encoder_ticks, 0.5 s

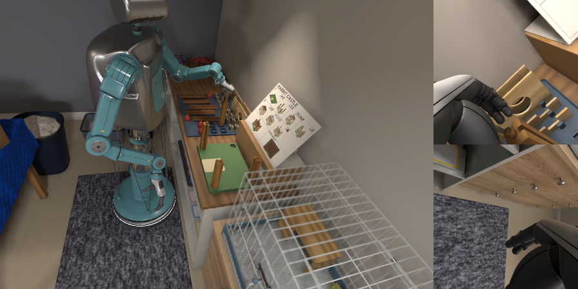R joints -22 22 -16 94 -15 -75 52, 156 -361 732, -53 -18 -83, 74 -57 -35, 96, tips 15 -12 123, 21 106 124, 4 106 125. L joints 24 27 -20 109 11 -90 40, 498 275 1020, 0 0 -100, -96 -29 0, 45, tips 15 -17 124, 21 -77 126, 4 -77 126. Torso joints 449. Base. Camera 373 -1065 1774, 7 76 -65, 99 4 15
1803,2301,1862,3118,1877,1189,2645,96,15,-12,123,21,106,124,4,106,125,2322,2360,1822,3290,2169,1024,2499,45,15,-17,124,21,-77,126,4,-77,126,449,0,0,2048

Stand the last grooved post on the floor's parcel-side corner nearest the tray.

1803,2301,1862,3118,1877,1189,2645,96,15,-12,123,21,106,124,4,106,125,2294,2354,1813,3257,2149,1081,2505,45,15,-17,124,21,-76,126,4,-77,126,449,0,0,2048
